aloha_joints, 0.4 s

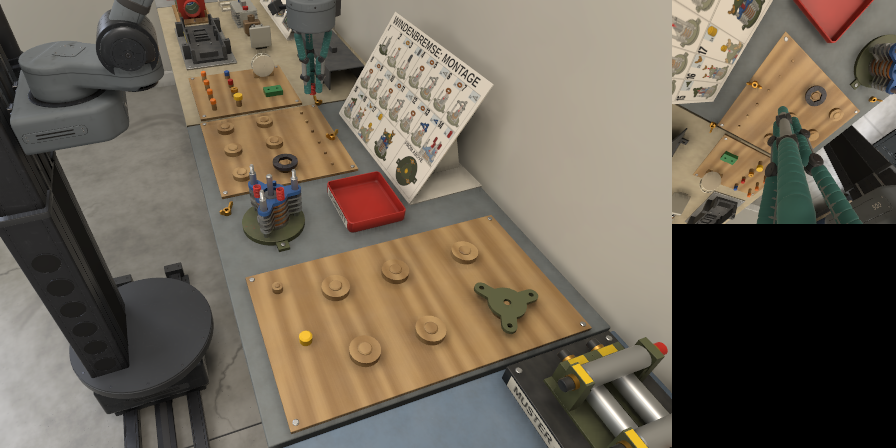R joints 28 -25 23 99 -18 67 -14, 562 -85 1032, 0 1 -100, -13 -99 -1, 14. Torso joints 796. Base. Camera 242 -1054 1549, 27 68 -68, 93 -36 1
[0.481, -0.437, 0.410, 1.729, -0.308, 1.174, -0.239, 0.11, 0.796, 0.000, 0.000, 0.000]

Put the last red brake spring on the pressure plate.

[0.628, -0.408, 0.297, 1.906, -0.294, 1.109, -0.323, 0.00, 0.796, 0.000, 0.000, 0.000]
